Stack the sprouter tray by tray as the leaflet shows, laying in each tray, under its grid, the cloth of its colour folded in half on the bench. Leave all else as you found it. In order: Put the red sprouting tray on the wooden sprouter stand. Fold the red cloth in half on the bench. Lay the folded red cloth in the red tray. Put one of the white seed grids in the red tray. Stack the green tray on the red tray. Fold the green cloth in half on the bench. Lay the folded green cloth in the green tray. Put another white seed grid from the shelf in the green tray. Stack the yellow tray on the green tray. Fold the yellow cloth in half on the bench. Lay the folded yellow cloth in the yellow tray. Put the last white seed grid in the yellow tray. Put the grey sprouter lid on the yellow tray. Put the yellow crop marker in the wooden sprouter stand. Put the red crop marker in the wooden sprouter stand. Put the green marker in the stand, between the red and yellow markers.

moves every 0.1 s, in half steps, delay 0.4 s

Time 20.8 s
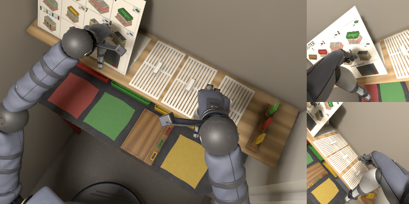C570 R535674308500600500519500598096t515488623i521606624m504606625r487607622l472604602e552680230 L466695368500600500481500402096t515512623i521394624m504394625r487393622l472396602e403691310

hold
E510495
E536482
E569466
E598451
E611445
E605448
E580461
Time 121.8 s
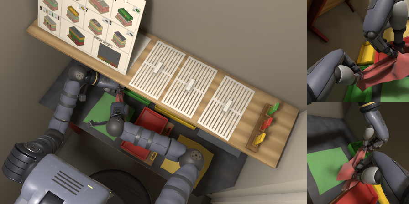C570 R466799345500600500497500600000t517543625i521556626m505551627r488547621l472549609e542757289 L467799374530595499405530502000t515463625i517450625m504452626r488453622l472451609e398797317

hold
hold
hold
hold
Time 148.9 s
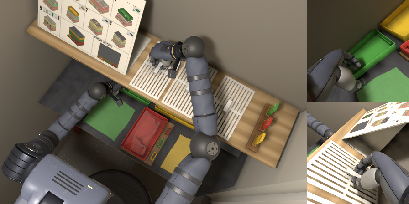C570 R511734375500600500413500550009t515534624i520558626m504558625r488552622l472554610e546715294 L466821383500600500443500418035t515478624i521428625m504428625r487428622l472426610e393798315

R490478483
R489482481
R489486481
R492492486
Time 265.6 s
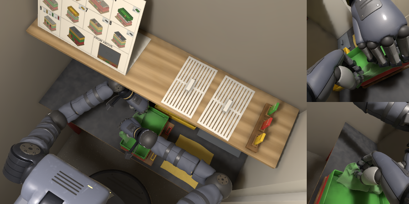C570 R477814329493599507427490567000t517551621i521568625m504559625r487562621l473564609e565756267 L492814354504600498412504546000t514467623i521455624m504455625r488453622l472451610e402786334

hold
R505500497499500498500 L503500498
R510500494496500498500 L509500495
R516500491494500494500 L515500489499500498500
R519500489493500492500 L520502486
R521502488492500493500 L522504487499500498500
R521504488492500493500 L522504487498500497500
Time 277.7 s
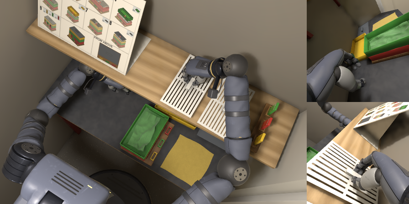C570 R540728356500600500413500550009t516534624i521558626m504558626r487552621l473553610e566711276 L469808378517598497403517517034t515478625i521429625m504429625r488428621l473427610e384783334

hold
hold
R500500500
hold
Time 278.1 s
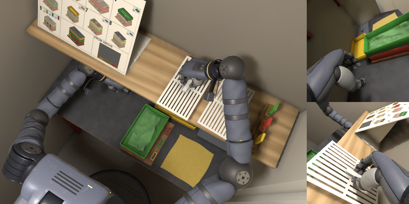C570 R536725353500600500413500550009t516534624i521558626m504558626r487552621l473553610e567710274 L469808378517598497403517517034t515478625i521429625m504429625r488428621l473427610e384783334

R496498498
R485496490
R470494480498498501500
R451492468497500502500
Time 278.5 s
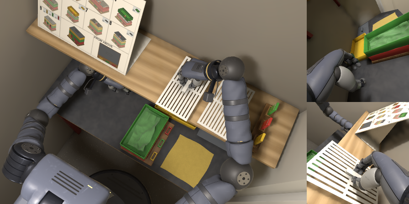C570 R536725352500600500413500550009t516534624i521558626m504558626r487552621l473553610e568710273 L470808378517598497403517517034t515478625i521429625m504429625r488428621l473427610e384783334

R436492458495500503500
R429494453495500503500e510498485
R429494453495500503500e508496486
R429496453496500505500e506494490
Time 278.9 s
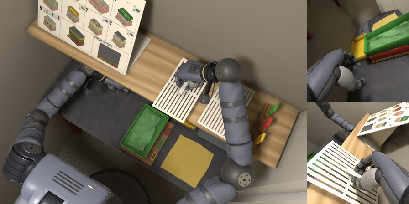C570 R532724350500600499413500549009t516534624i521558626m504558626r487552621l473553610e568710273 L470808378517598497403517517034t515478625i521429625m504429625r488428621l473427610e384783334

R432498454496500505500
R431500452495500503500
R431500452495500503500
R431502452495500503500
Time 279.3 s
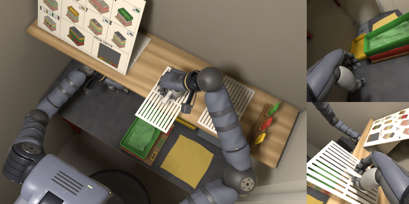C570 R516723340498600496413500549009t516534624i521558626m504558626r487552621l473553610e570710270 L469808378517598497403517517034t515478625i521429625m504429625r488428621l473427610e384783334

R431506452493500504500
R431508452493500504500
R433510453494498506500e496494505
R435518456494498506500
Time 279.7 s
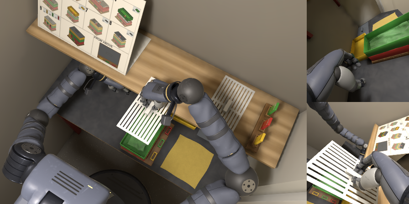C570 R501723329496600492413500550009t516534624i521558626m504558626r487552621l473553610e571710269 L470808378517598497403517517034t515478625i521429625m504429625r488428621l473427610e384783334

R441532462494500506500
R458554476500500507500
R477574488504500507500
R490584494504500507500
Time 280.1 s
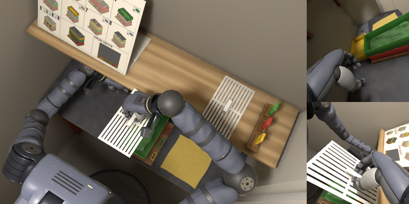C570 R487725319493599488413499549009t516534624i521558626m504558626r487552621l473553610e570709270 L469808378517598497403517517034t515478625i521429625m504429625r488428621l473427610e384783334

R494584494503500505500e514546485
R495584496505500504500t501518493i500488495m500493497
R496582498505500504500
R499584498504500502500
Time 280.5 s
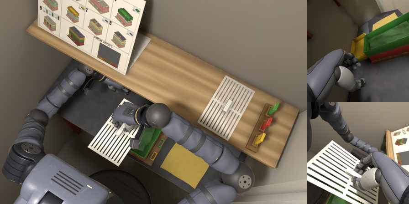C570 R478738314489599488413496549009t516534624i521558626m504558625r487552621l473553610e570714271 L469808378517598497403517517034t515478625i521429625m504429625r488428621l473427610e384783334

R503584501504502500500
R505584501506502499500
R507582505508500498500
R511582507508500498500e503538482
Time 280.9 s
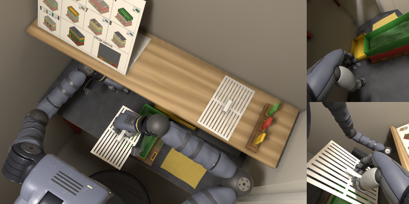C570 R477756314485598490413492549009t516534624i521558625m504558625r487552621l473553610e572725268 L469808378517598497403517517034t515478625i521429625m504429625r488428621l473427610e384783334

R513582511508500498500e502536483
R517580513508502498500e501538481
R522578517505502497500e499538482
R525576523504502495500e495528491
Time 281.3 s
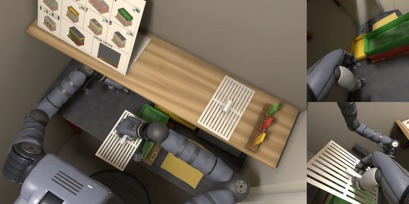C570 R479774315486599495413490549009t516534624i522558625m504558625r487552621l473553610e573736264 L470808378517598497403517517034t515478625i521429625m504429625r488428621l473427610e384783334

R528572528502500492500e493524500
R534564538501500490500e491520505
R539556544501502490500e490514510
R543548551501502490500
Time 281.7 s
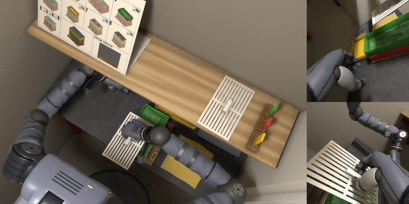C570 R483791318488599499414490549009t516534624i522558625m504558625r487552621l473553610e573744260 L470808378517598497403517517034t515478625i521429625m504429625r488428621l473427610e384783334

R543542551499502491500
R537532543500500493500
R527522531501500495500
R514510517
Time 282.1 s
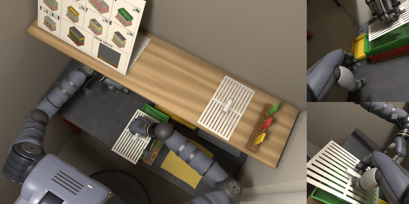C570 R491805327495600500413495550009t516534624i522558625m504558625r487552621l473553610e572748261 L469808378517598497403517517034t515478625i521429625m504429625r488428621l473427610e384783334

hold
hold
hold
R502504499
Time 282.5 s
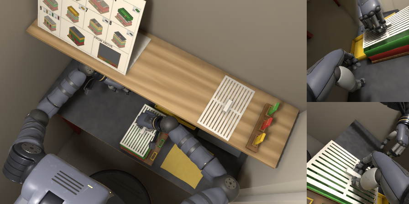C570 R498812335500600500413499550009t516534624i522558625m504558625r487552621l473553610e569750264 L469808378517598497403517517034t515478625i521429625m504429625r488428621l473427610e384783334

R503508501
R502512499503502501500
R500512500
R500512500
R500510500
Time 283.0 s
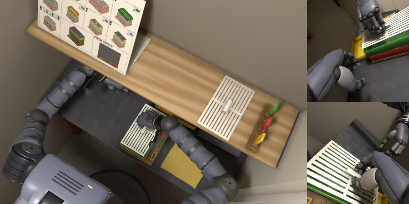C570 R498812336500600501414499550009t516534624i522558625m504558625r487552621l473553610e569750264 L469808378517598497403517517034t515478625i521429625m504429625r488428621l473427610e384783334

R500508500
hold
hold
R499498498
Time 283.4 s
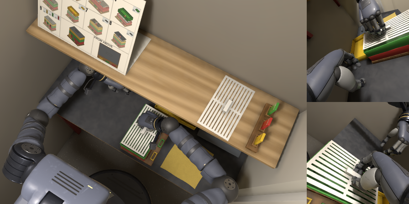C570 R498814336499600502414498551009t516534624i522558625m504558625r487552621l473553610e569752264 L470808378517598497403517517034t515478625i521429625m504429625r488428621l473427610e384783334

hold
R500502500
R500506500
R500508500
